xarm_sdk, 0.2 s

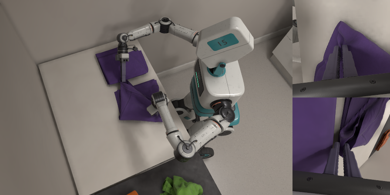R 573 -109 848, 2 79 -62, -23 60 77, 11. L 368 114 820, -9 -12 -99, 80 58 -14, 8. Base. Camera 560 737 2243, -8 -45 -89, -100 6 6
right.set_servo_cartesian([572.7, -109.0, 847.8, 128.8, 11.0, -172.6])
right.set_gripper_position(71)
left.set_servo_cartesian([368.4, 113.9, 820.3, -171.9, 2.4, 126.2])
left.set_gripper_position(52)
base.move(0.0, 0.0, 0.0)

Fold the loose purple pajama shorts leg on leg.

right.set_servo_cartesian([573.1, -109.1, 847.7, 128.8, 10.9, -172.6])
right.set_gripper_position(38)
left.set_servo_cartesian([368.4, 115.5, 817.8, -172.0, 2.0, 126.2])
left.set_gripper_position(53)
